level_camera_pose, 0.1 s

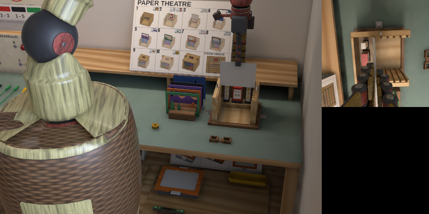R 244 689 1414, 0 100 0, -25 0 -97, 2. Base. Camera 1708, -3 52 85, 100 5 0
R561672604500600500475500403002 B500500500

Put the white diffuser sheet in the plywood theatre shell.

R561674604501600500475500403000
